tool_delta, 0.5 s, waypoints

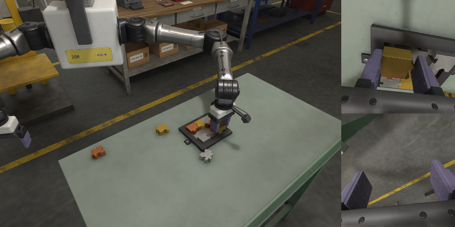R -556 591 530, 0 100 0, -99 0 -16, 94. L 199 635 671, 0 100 0, -81 0 -59, 48. Base. Camera 690, 0 65 76, 100 0 0

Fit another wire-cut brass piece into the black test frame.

R500500500500500500500 L500499515500500501490 B500500500
